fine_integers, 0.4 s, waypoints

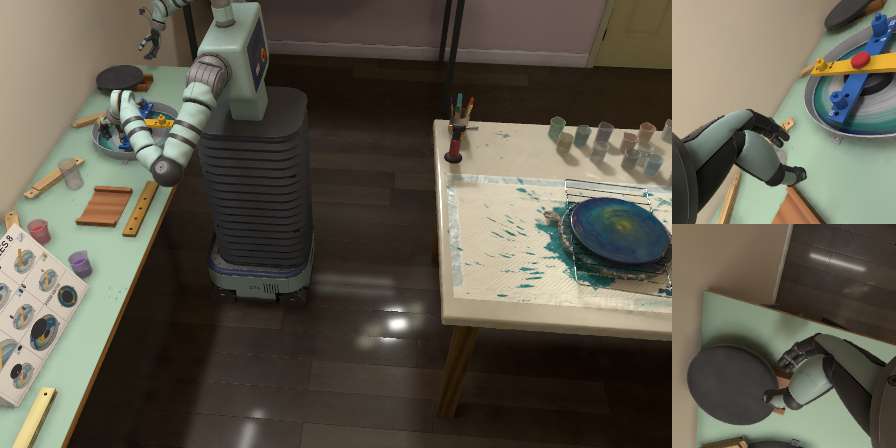R 530 -442 101, 51 78 -37, -18 -32 -93, 37, tips 12 15 104, 18 64 105, 4 64 105. L 393 238 163, 1 0 -100, -94 34 -1, 41, tips 12 -13 105, 17 -66 105, 3 -66 105. Base. Camera -501 1793 1376, 6 -70 -71, -100 -9 0
53050,-44211,10115,-18935,5343,-3960,3711,1228,1465,10444,1771,6433,10542,352,6439,10549,39312,23812,16265,-18008,25631,-97,4111,1239,-1260,10461,1732,-6643,10508,320,-6620,10514,0,0,0

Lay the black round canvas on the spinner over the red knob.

54258,-43560,4249,-18516,5826,-4086,3703,1228,1441,10486,1766,6399,10591,354,6456,10554,39319,23834,16250,-18009,25631,-106,4123,1223,-1274,10462,1736,-6622,10506,330,-6640,10504,5,17,1
